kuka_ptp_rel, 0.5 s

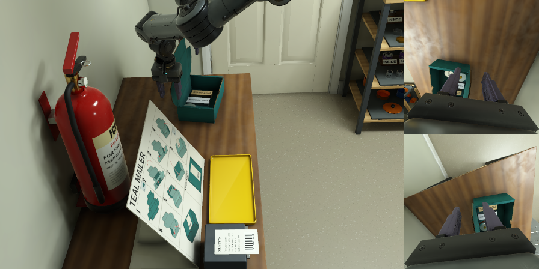R joints 10 -3 4 80 -37 -89 -55, 477 -183 159, 1 7 -100, -100 2 0, 50. L joints 56 21 -85 67 -66 -23 37, 485 118 158, 0 -7 -100, 100 -2 0, 50. Torso joints 763. Base. Camera 99 1301 1025, 18 -74 -65, -98 -18 -7

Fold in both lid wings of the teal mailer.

R: PTP_REL {A1 -0.11, A2 0.02, A3 -0.16, A4 0.03, A5 0.05, A6 0.06, A7 0.11}
R: GRIP(0.0)
L: PTP_REL {A1 0.03, A2 -0.10, A3 0.00, A4 -0.16, A5 -0.10, A6 0.06, A7 -0.03}
L: GRIP(0.0)
